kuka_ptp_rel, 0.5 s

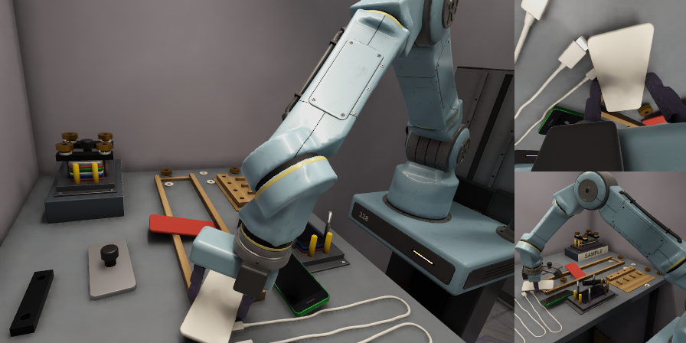R joints -18 49 5 87 -32 46 -32, 636 188 19, 15 -11 -98, 81 -55 18, 57. Torso joints 516. Camera 769 461 318, -42 -84 -34, -91 41 11

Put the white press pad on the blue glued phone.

PTP_REL {A1 0.29, A2 -1.87, A3 0.31, A4 0.25, A5 -0.08, A6 1.86, A7 -1.19}
GRIP(48.4)
